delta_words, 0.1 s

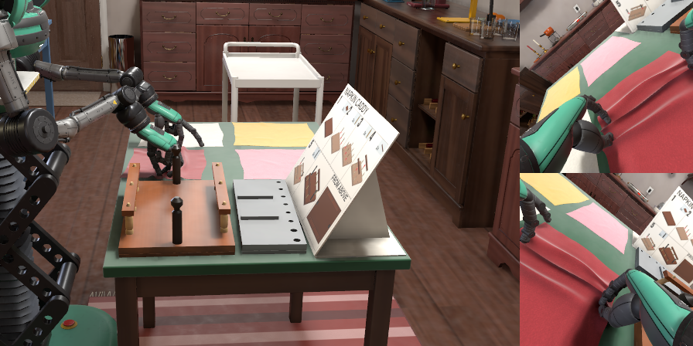R -233 631 1719, -2 100 4, 100 2 5, 4, tips 14 37 124, 21 48 122, 4 65 124, -10 38 59, -21 37 55. L -242 631 1921, 0 100 -4, -100 0 -5, 52, tips 12 -37 124, 20 -69 126, 4 -140 114, -10 -38 58, -21 -37 55. Base. Camera 1406, 1 34 94, 100 -3 0

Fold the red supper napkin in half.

R right 1 down 3 tipaway 0 open 6t499500500i500499500m500513502r500500500l501500500 L right 1 down 4 tipaway 0 open 8t500500500i500484501m500500500r500500501l501500500
